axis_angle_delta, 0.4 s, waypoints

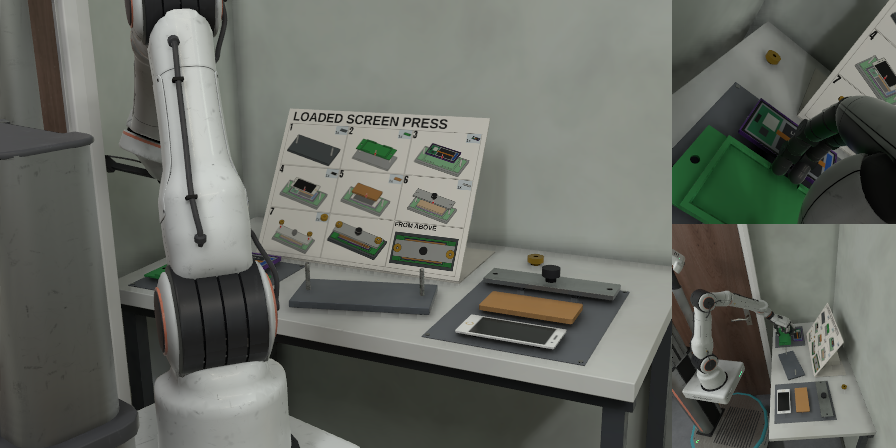R 415 470 31, 1 0 -100, 97 24 1, 64, tips 21 26 177, 34 109 178, 9 113 178, -14 57 85, -30 57 77. Base. Camera -497 -710 519, 70 66 -27, 68 -73 -3

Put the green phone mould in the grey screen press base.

position: 0.4 -0.9 2.8; rotation: -0.01 -0.97 0.24 0.4; gripper: 4.9; thumb: 0.1 1.4 -0.2; index: -0.1 -0.7 -0.1; middle: 0.0 -0.7 -0.2; ring: 0.0 0.1 -0.4; little: 0.0 0.2 -0.4
